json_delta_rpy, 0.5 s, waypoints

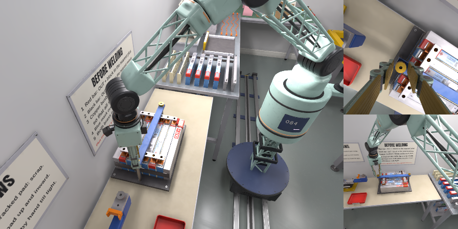R 620 -729 185, 0 0 -100, -92 -39 0, 39. Camera 1043 -472 904, -70 -17 -70, -24 97 0

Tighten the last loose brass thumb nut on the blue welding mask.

{"arm": {"position": {"x": -0.2, "y": 0.1, "z": 0.6}, "rotation": {"roll": 0.0, "pitch": 0.0, "yaw": 3.2}, "grip": 0.00}}
